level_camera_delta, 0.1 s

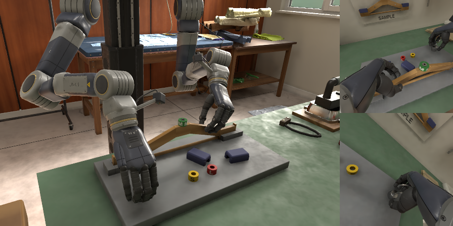R -50 399 465, -1 100 0, 50 0 -86, 40, tips 15 19 124, 21 75 126, 4 75 125, -12 75 122, -27 77 110. L 123 369 714, -44 86 -25, -50 0 87, 22, tips 15 -29 124, 24 -65 125, 6 -65 126, -10 -40 66, -22 -39 60. Base. Camera 455, 1 42 91, 100 -3 0

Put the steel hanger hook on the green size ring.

R500504500500500500500t500500500i500500500m500500500r500500500l500500500 L500500500500500500501t500501500i500500500m500501499r500500500l500500500 B500500500
